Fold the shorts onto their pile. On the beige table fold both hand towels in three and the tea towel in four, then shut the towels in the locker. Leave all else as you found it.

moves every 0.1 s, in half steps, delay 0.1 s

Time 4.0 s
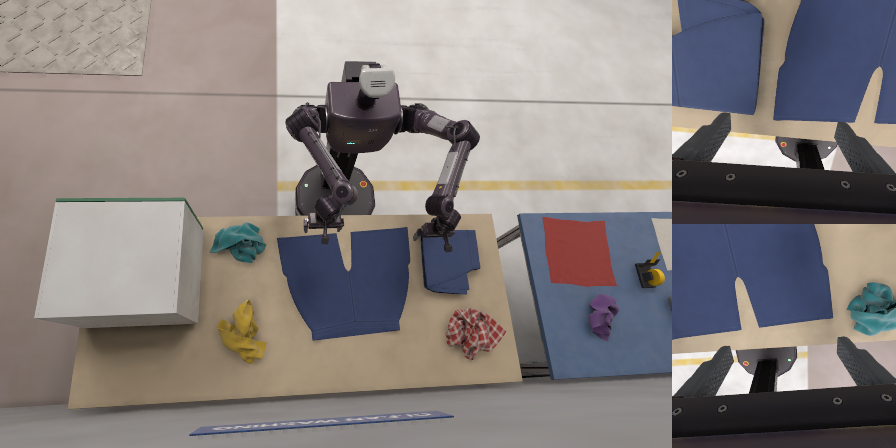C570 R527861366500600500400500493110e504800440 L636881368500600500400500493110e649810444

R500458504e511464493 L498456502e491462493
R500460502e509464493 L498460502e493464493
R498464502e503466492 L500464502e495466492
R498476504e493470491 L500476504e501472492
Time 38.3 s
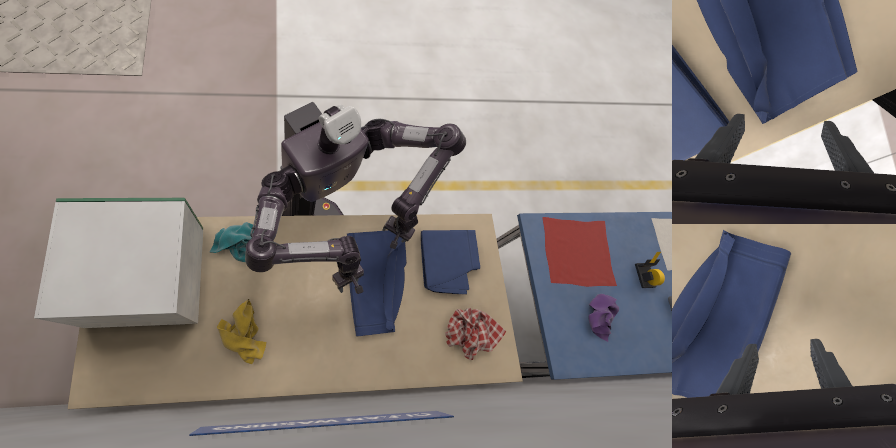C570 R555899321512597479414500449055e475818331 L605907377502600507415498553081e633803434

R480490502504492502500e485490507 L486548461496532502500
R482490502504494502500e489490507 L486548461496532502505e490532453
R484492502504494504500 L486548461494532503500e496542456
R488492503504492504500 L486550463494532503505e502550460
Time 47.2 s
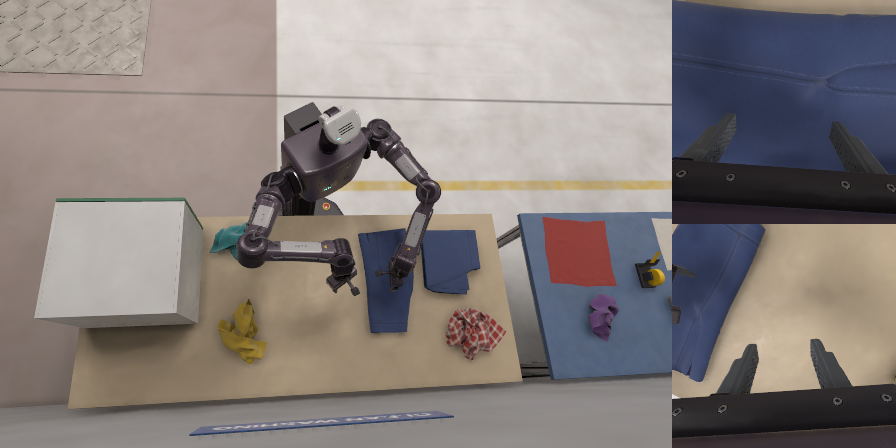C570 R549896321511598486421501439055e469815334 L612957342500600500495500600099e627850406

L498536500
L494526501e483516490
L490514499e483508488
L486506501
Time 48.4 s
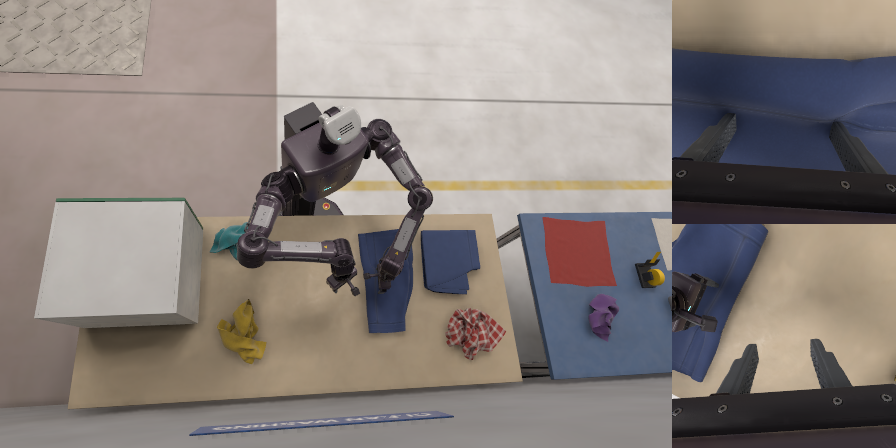C570 R549896321511598487421501439055e469815334 L600964341500600500495500600099e620856401

L464498501
L476498502
hold
hold
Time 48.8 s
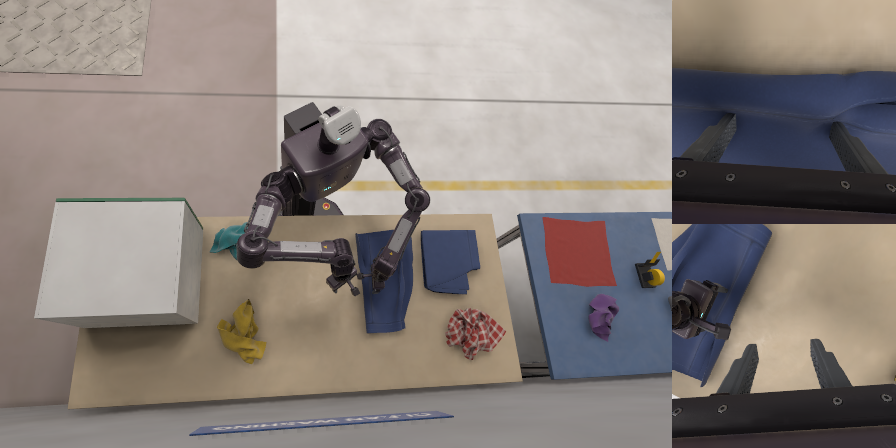C570 R549896321511598487421501439055e469815334 L594964340500600500495500600099e618856400

hold
hold
hold
L504498504
hold
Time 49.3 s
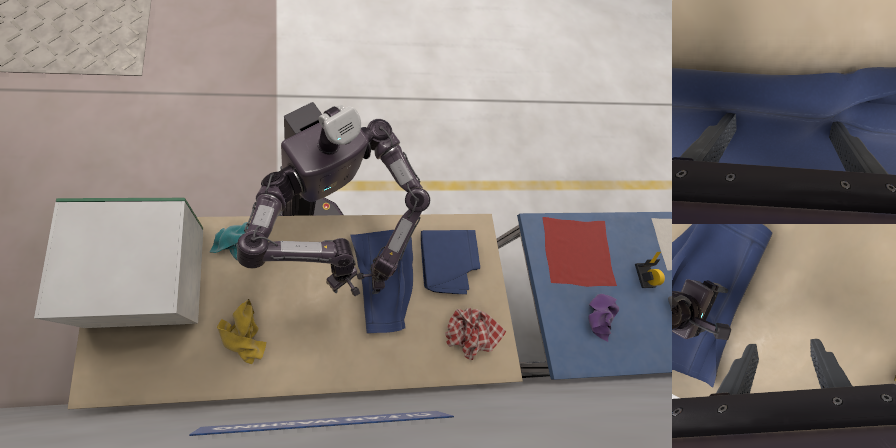C570 R549896321511598486421501439055e469815334 L594964340500600500495500600099e618856400

hold
hold
L480500504
L460500502
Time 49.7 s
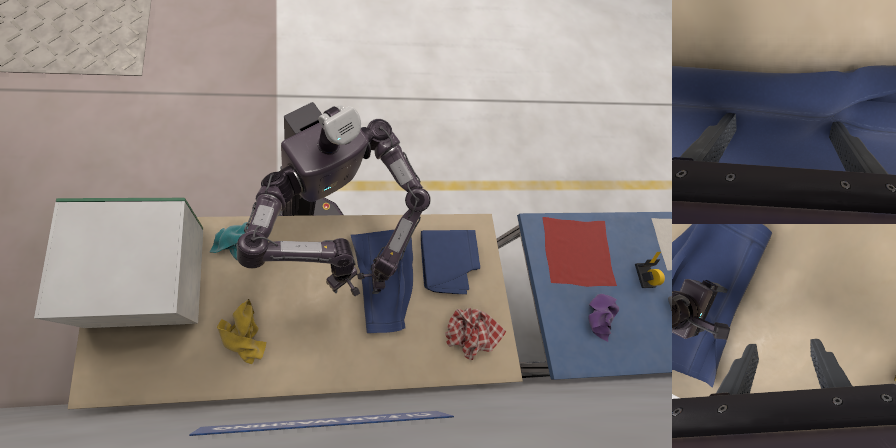C570 R549896321511598487421501439055e469815334 L594964340500600500495500600099e618856400

L452498503
L456498502
L462500502
L470500503
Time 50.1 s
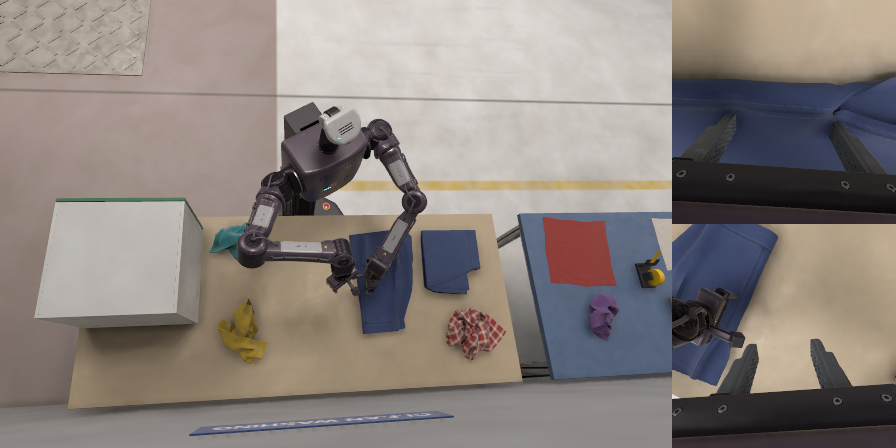C570 R549896321511598486421501439055e469815334 L585964340500600500495500600099e614857398

L476498502
L482498502
L490496503
L496490502
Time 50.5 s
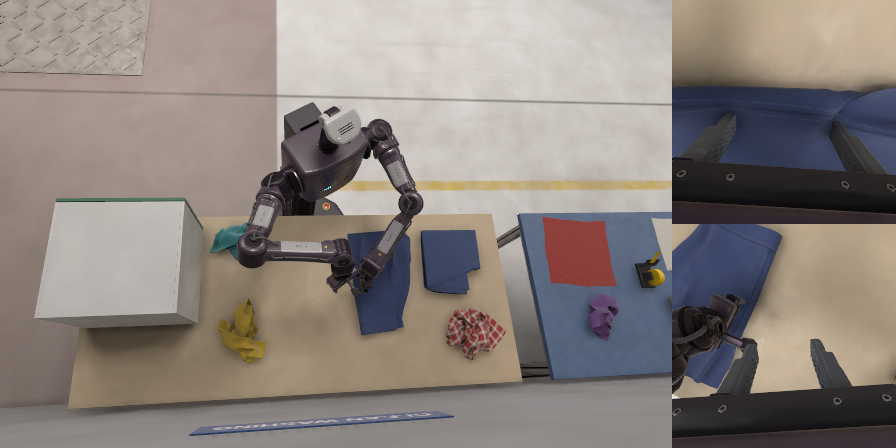C570 R549896321511598486421501439055e469815334 L580964340500600500495500600099e611858396

L498478502
L500464504498500500497
L504458504e508472497
L509456505500500498492
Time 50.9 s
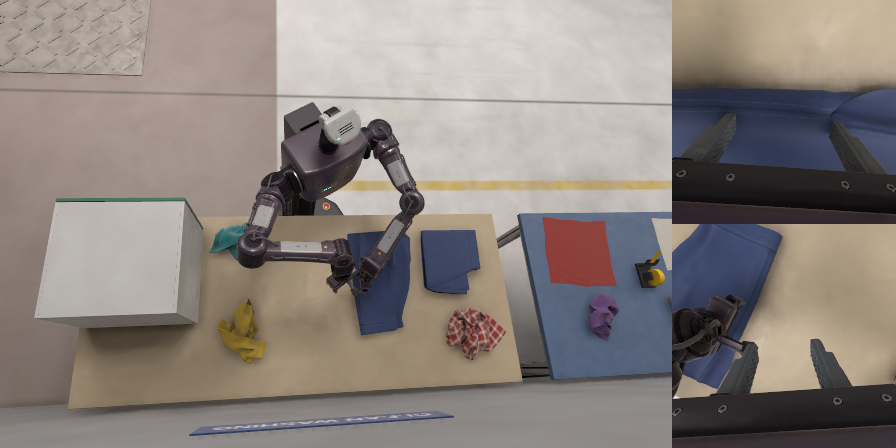C570 R549896321511598487421501439055e469815334 L579960340500600500495500600099e613856396

L519456512502498496500
L534454521501496494487
L553452529499496494500
L568452536499496494495
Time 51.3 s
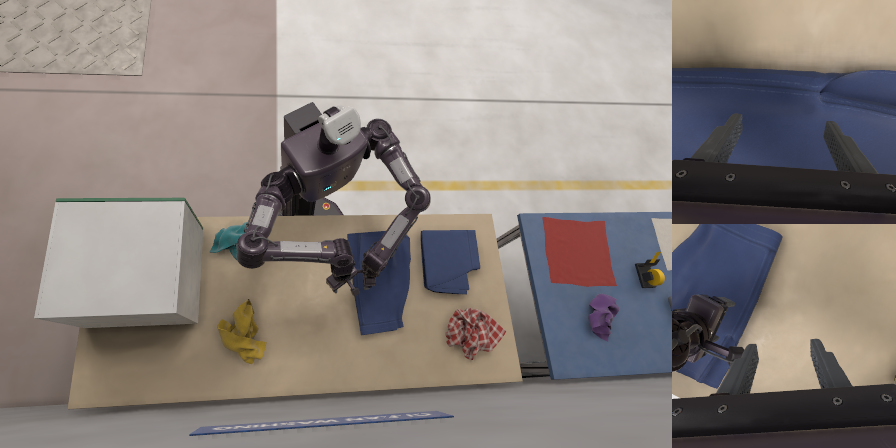C570 R549896321511598487421501439055e469815334 L583950342503600500494500600086e617849398

L578452541501496494500
L582450542501496494494e548460542
L584446540501496494500e540438544
L586444540502496496495e537440547
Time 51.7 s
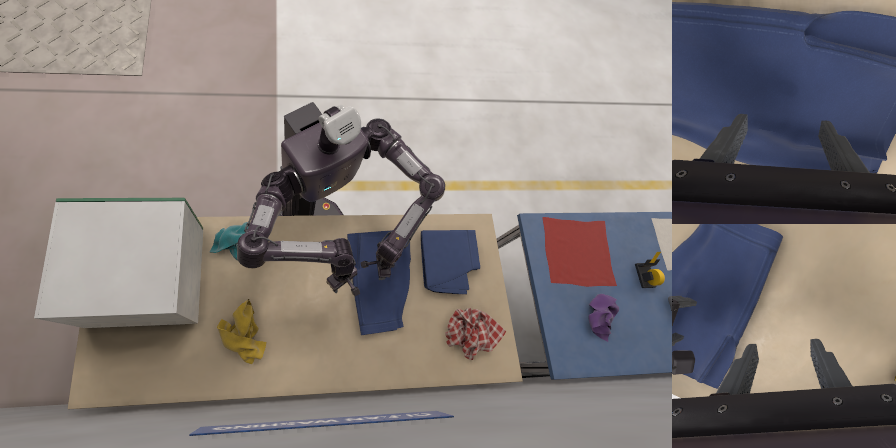C570 R549896321511598487421501439055e469815334 L599940350508600500491500600075e629840407

L580442537501496494500
L573440531501496494495
L561438524501498494500e509450533
L548434518501498494497e496444522
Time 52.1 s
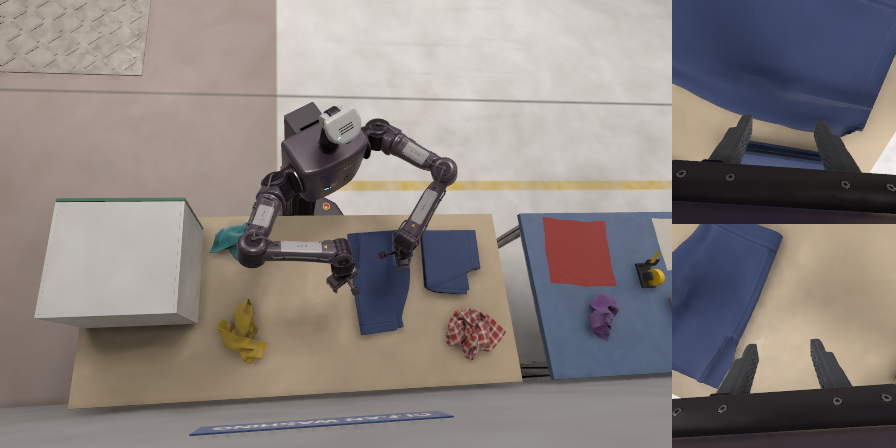C570 R549896321511598487421501439055e469815334 L617927357512599501488500599065e637829419

L539430510501498492500e489446515
L533426507501500490496e481442512
L529420505501500490500e475442510
L526414504503500490497e469438509
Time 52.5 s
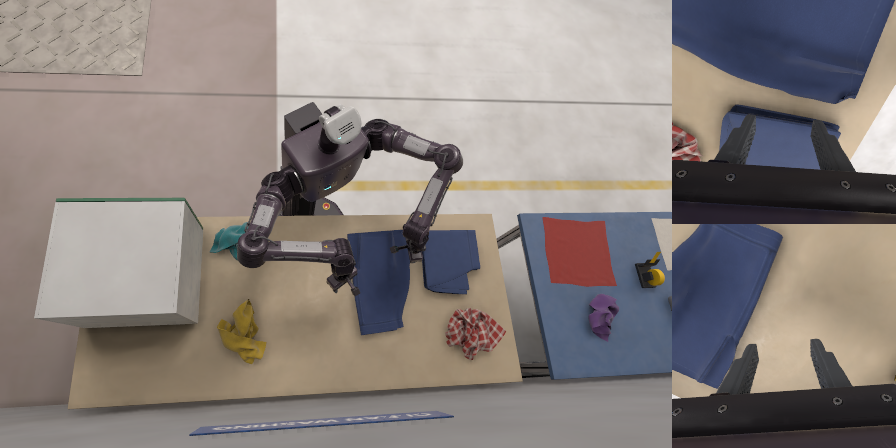C570 R549896321511598486421500439055e469815334 L626912360518598502487500599058e635816424

L524410502503500490500e462440506
L520416500501500490500e456440506
L510448501e468462501
hold
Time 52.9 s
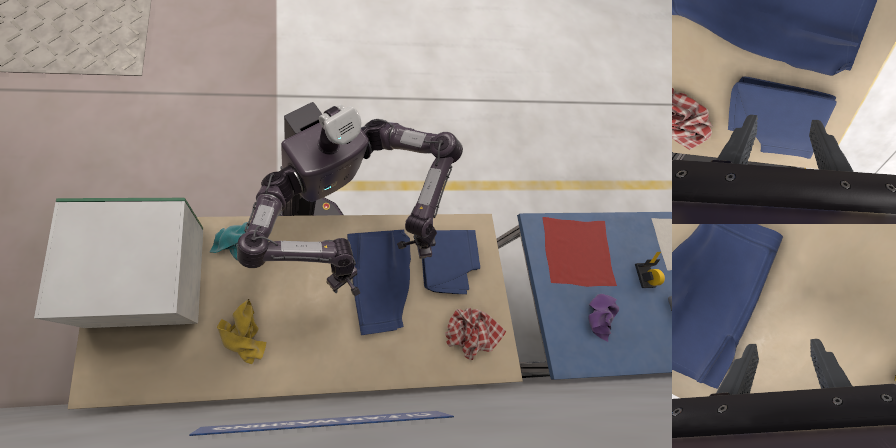C570 R549896321511598486421500439055e469815334 L632893360525597503487500599055e628802427

L500500502
hold
hold
hold
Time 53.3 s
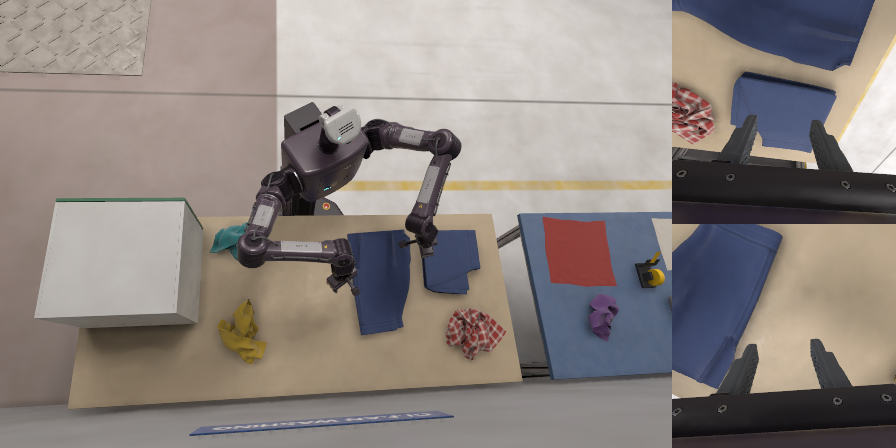C570 R549896321511598487421501439055e469815334 L632891360525597503487500599055e626800428

hold
L498498504
hold
hold
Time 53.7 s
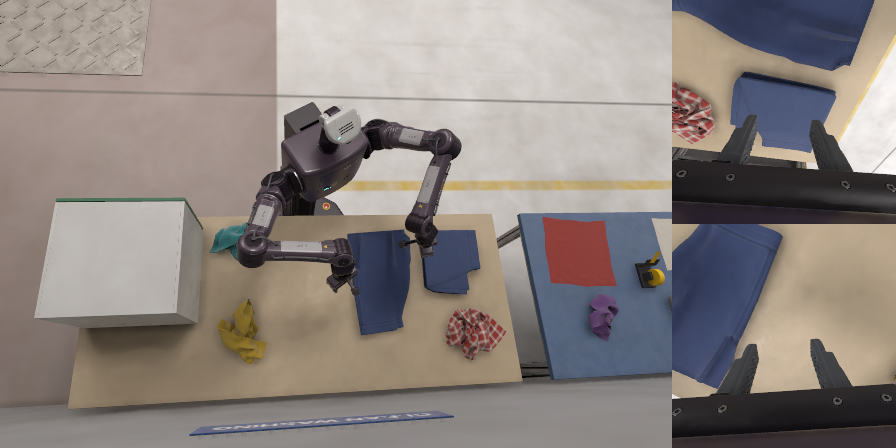C570 R549896321511598486421501439055e469815334 L632891360525597503487500599055e627800428

B500501499
B503506493
B509515482
B515525468
B521534456
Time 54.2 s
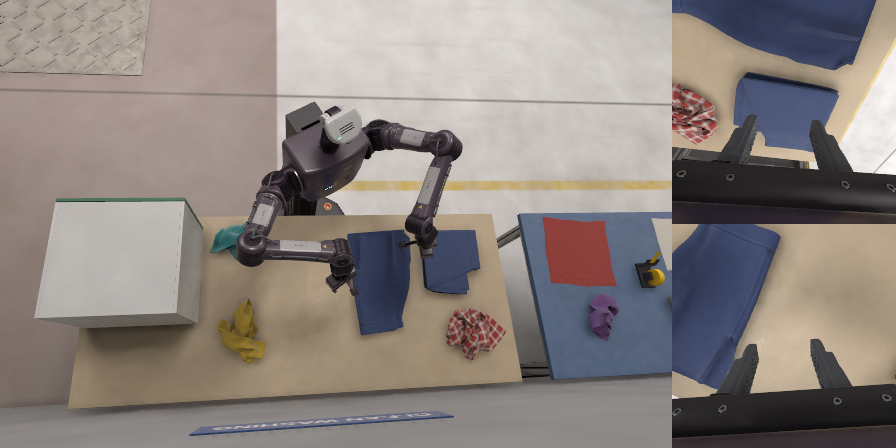C570 R548896320511598486419501441055e469815335 L632891357526597503490500599055e629800425

B526542446
B530549439
B533552433
B535553431
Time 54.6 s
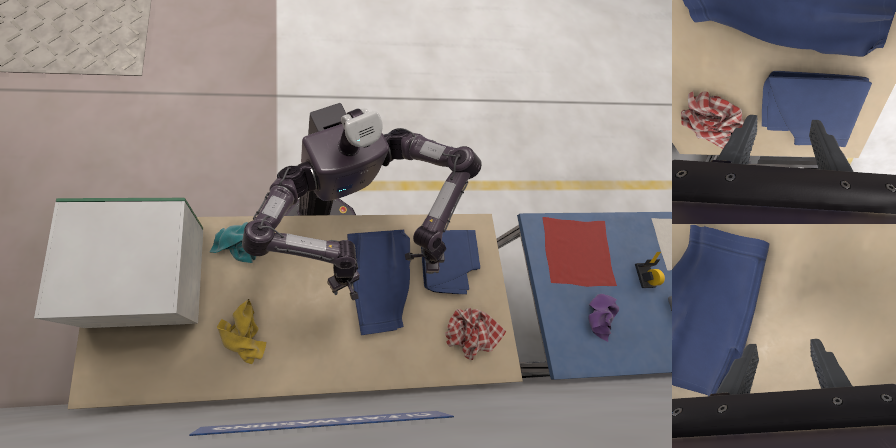C570 R550896318508598485411500454055e474815345 L639891341525597499505500600055e646800408

B535553430
B533552433
B530548438
B526541447
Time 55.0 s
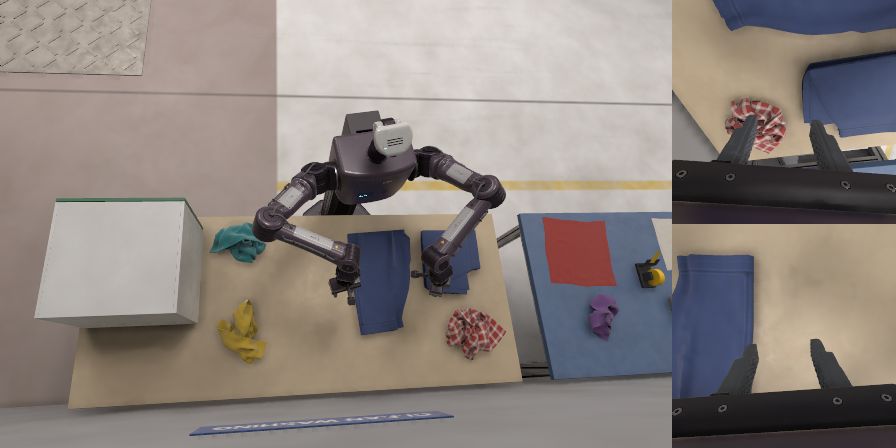C570 R550896313505598483403500474055e481815357 L642891318525597493526500596055e662800382

B521534457
B515525468
B509515480
hold
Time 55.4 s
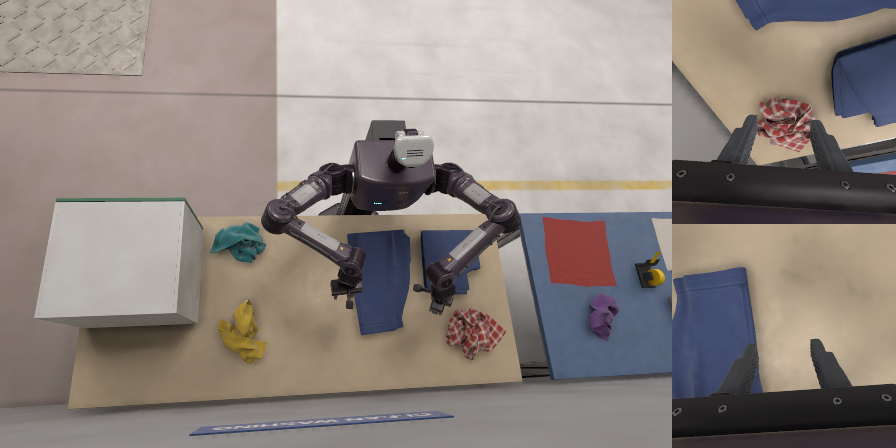C570 R551896311502598483401500487055e487815363 L642891302523597490539500592055e671800364

hold
hold
hold
hold
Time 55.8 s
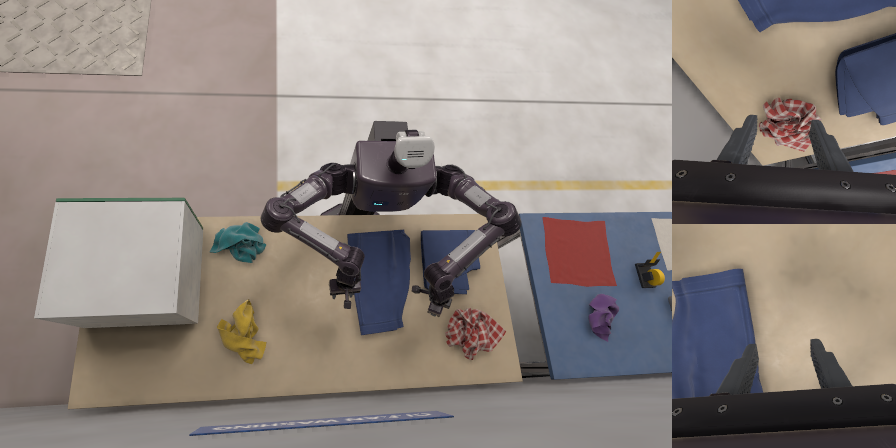C570 R549896311503598482401501489055e487815364 L640891302524597489540500591055e671800362

hold
hold
hold
hold
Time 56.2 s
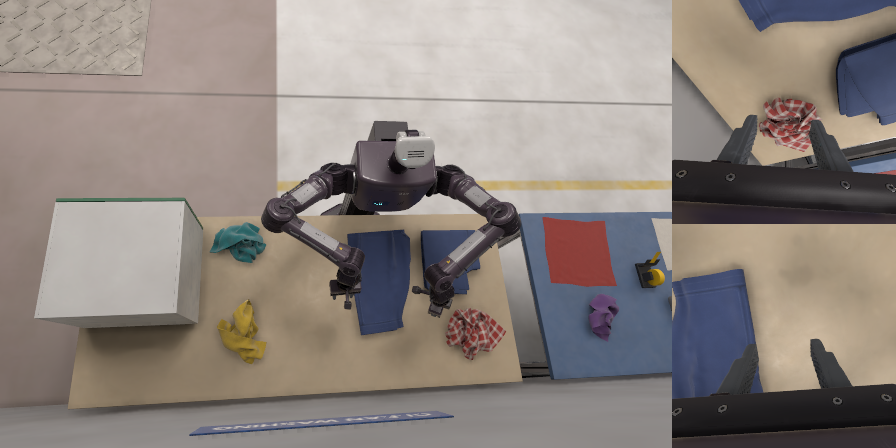C570 R550896310502598483401500488055e488815363 L641891301523597490540500592055e671800362

R513506493500486500500 L494512501500494504500
R526514481500472500500 L488526497501486510500
R532518477500466500500 L487532495503484512500
R534520477500466500500 L487532495503484512497
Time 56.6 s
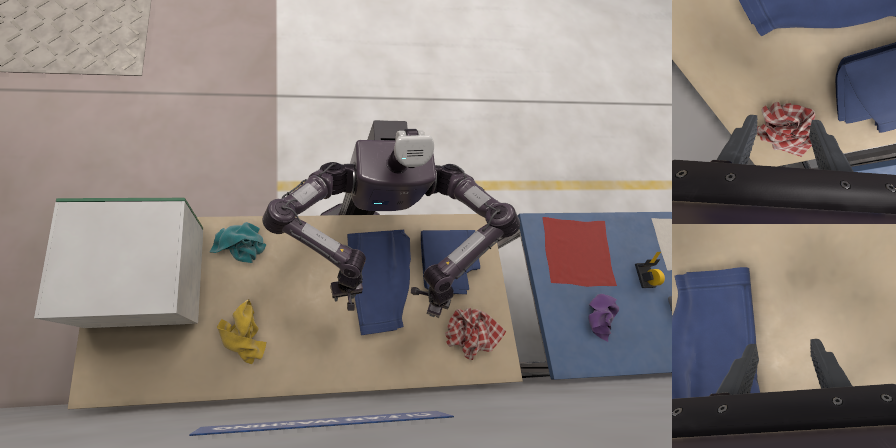C570 R552897309504598483402501478055e490815361 L639894301521597491536501593055e672802360

R532520481500468500500 L485532495501484510497
R529522483498468500497 L486532497501486510500
R529524483498466500500 L484534500501486510500
R529526483500466500500e532502477 L484536498501484512500
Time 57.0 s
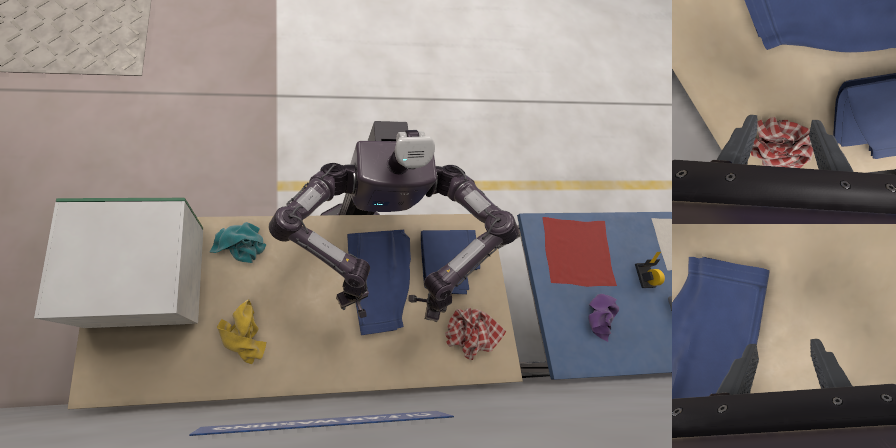C570 R559902304508598485411500454055e494817357 L636901299514599495524501597055e672808357

R530528481500466500500 L485536495501484512500
R528530481498468500500 L485536493501486512500
R529532483498468500500 L484538496501486510500
R527532483500466498500 L484538498501484510500
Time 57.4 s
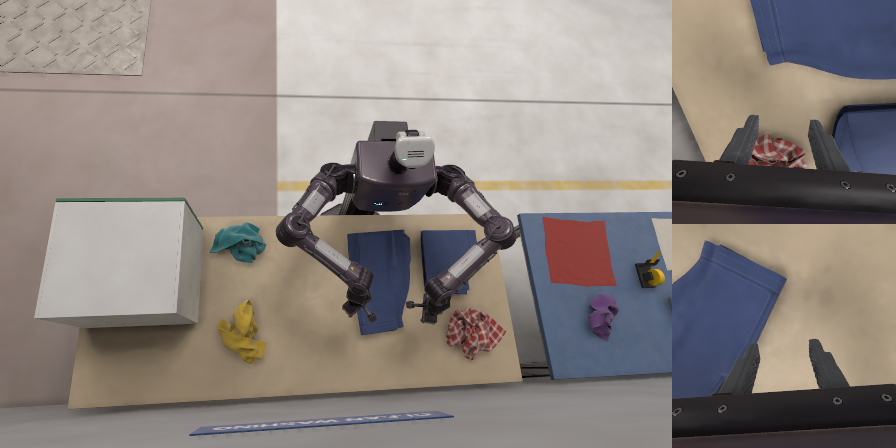C570 R565909299511599487426500433052e501818352 L633910297506600497513502599052e674814354

R525534484500466498500 L484538496501484512500
R527534485500468500500 L482538496501484512497e497530486
R527536485498468500500 L482540496501484510500
R525536486498468500500 L484540496501486510500
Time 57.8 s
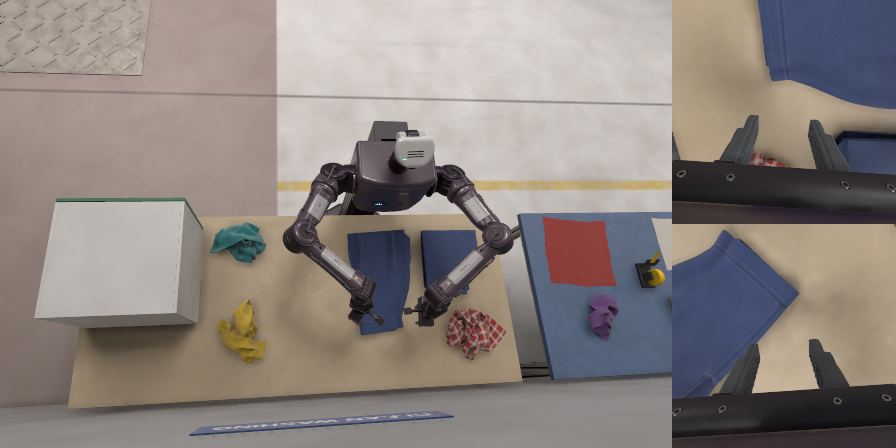C570 R571917295515598491445501417052e507821347 L629919296498600499500501600052e675821351

R525538486500468500500 L482542496503488510500
R525538486502466498500 L484542496503490510500
R523542488504466498500 L482544496503492510500
R523544488504468496500 L482544496503492508500
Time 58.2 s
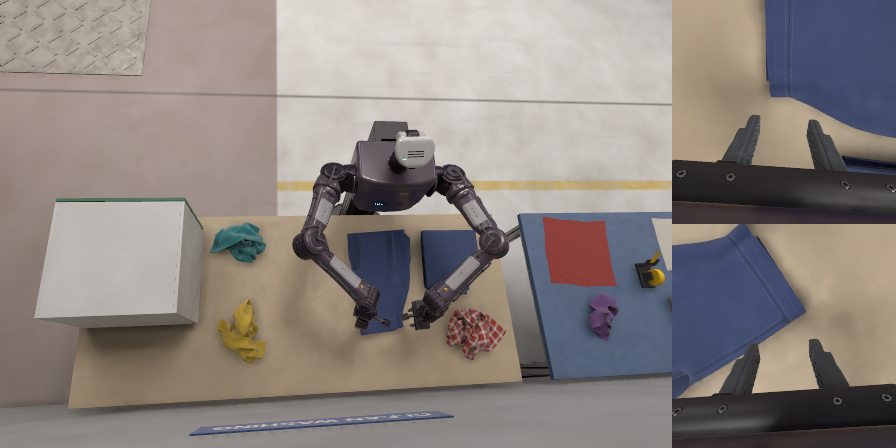C570 R577926291517598495468501405052e515826343 L625928294491600500491499600049e674828349

R523550488504468496500 L480546496503494506500
R523552488504468498500 L480546496503494506500
R523554490504468498500e555554483 L480548496503494508500
R523556490504468496500e555568487 L482550496505494508500
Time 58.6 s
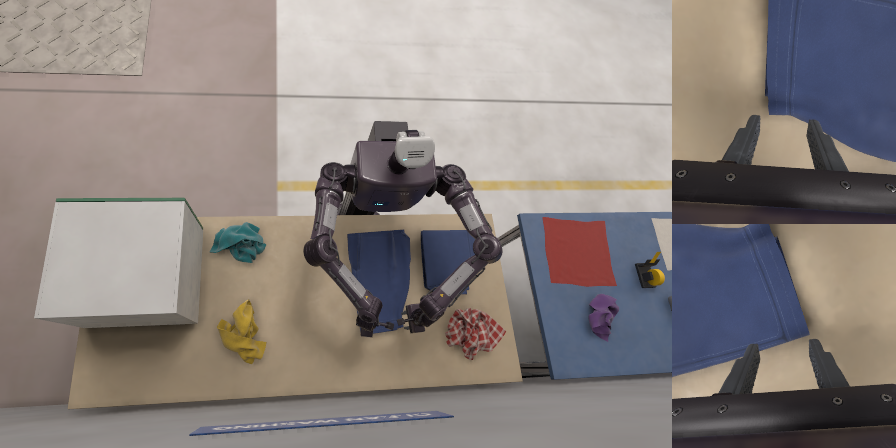C570 R582937288519598504493505400052e525833339 L621939293485599502486496599049e672836346

R519560490504468496500e564566492 L479550494505494508500
R519556492504470498500e574566499 L480546496503494506500
R512532497502482498500 L488528499500496504500
R504510504
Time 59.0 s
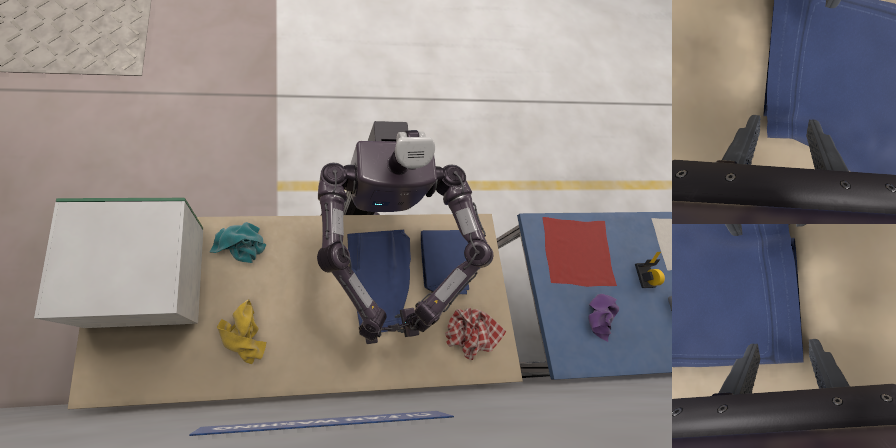C570 R587950285520597512517509402052e538846338 L616950291480598505481492598049e667845344

hold
hold
hold
hold
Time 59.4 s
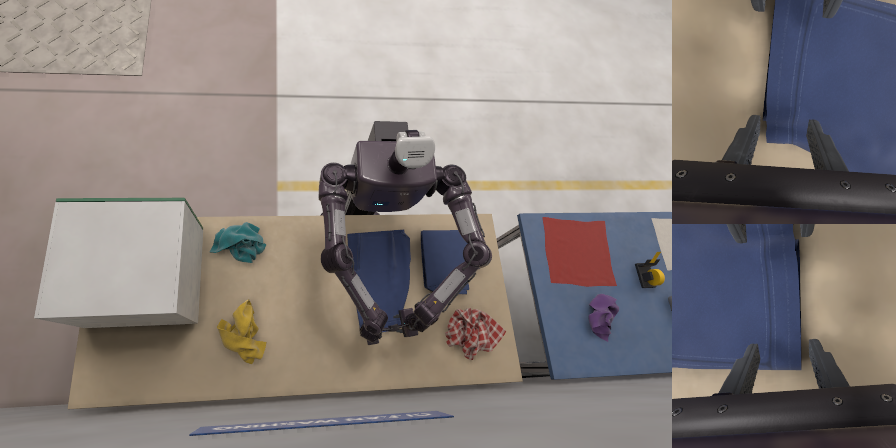C570 R588951285520597513519509402052e539848338 L616951291479598504481492598049e667846344

R496500502 L500500500
hold
R494498505 L498498502
hold
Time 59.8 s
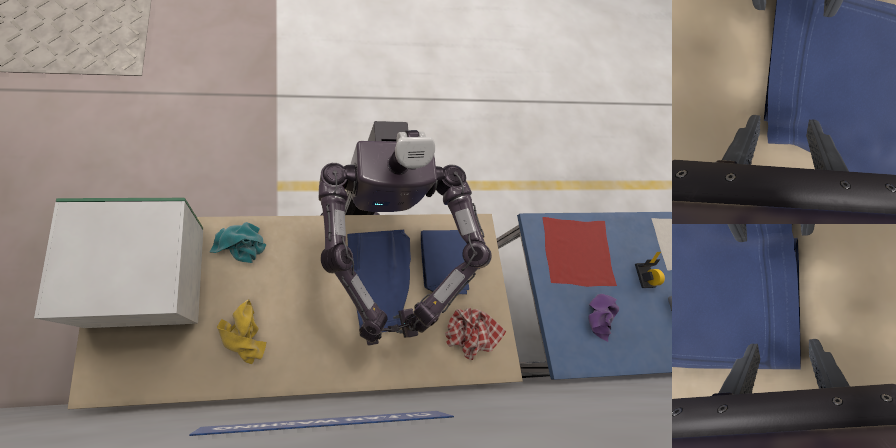C570 R587951285520597513519509402052e539848338 L616951290479598504481491598049e667846344

hold
hold
R497524508 L492524503
R495548513e515548505 L484548503
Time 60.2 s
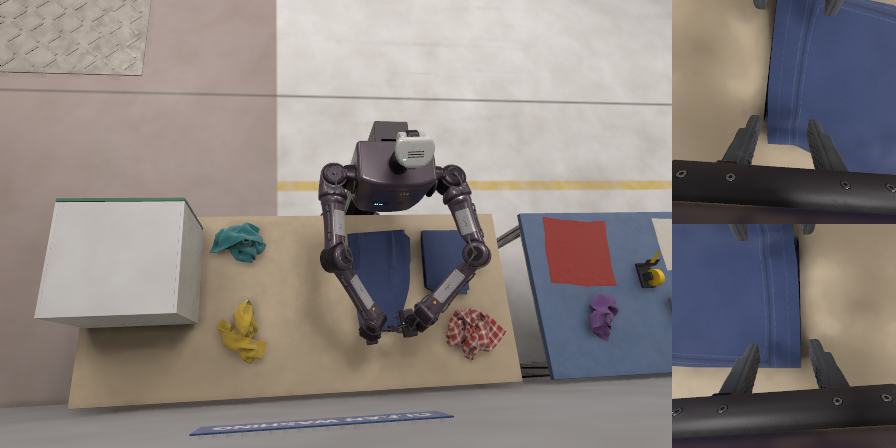C570 R587951285520597513519509402052e538848338 L616951290479598504481492598049e667846344

R495552511 L484550503
R495540507 L490540501
R499530506 L494530503
R499522508 L500522504
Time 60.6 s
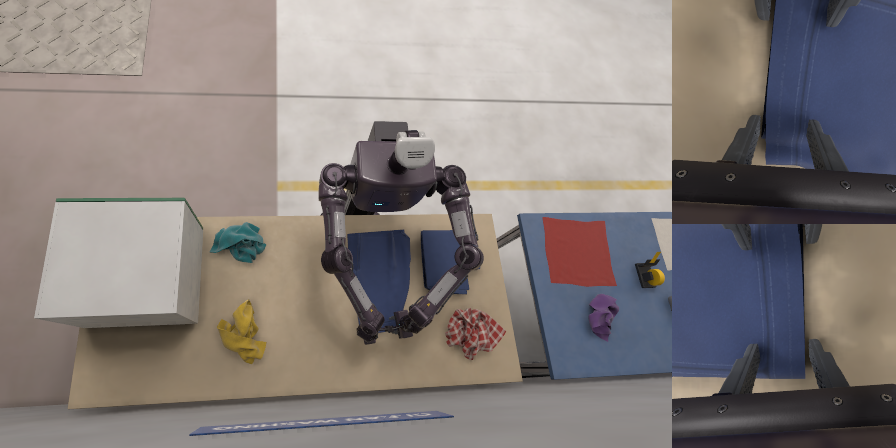C570 R586961286520597513519509402052e540856338 L613961290479598505481491598049e661853343

R499514506 L500516504
R498510504 L500512504
R498506504500500500497
hold
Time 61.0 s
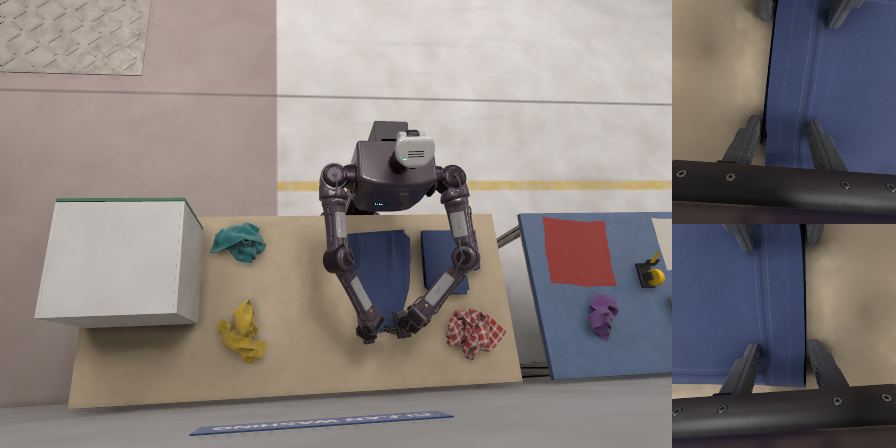C570 R586965287520597513519509402051e542859339 L613965290479598504481492598049e660856343

hold
R498506504500500500496
R498506504500500500509
hold
